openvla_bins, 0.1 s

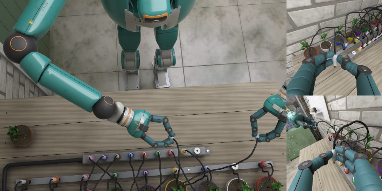R 84 135 1002, 87 42 27, -42 91 -6, 5, tips 0 -12 144, 12 10 146, -12 11 146. L 376 129 1002, -39 81 43, -86 -49 15, 5, tips 0 14 144, 12 -8 146, -12 -10 146. Base. Camera 1221, 0 -27 -96

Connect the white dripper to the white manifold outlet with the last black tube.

146 129 134 117 144 138 0 128 128 128 128 128 128 128 128 128 125 133 133 113 118 122 0 128 128 128 128 128 128 128 128 128 128 128 128
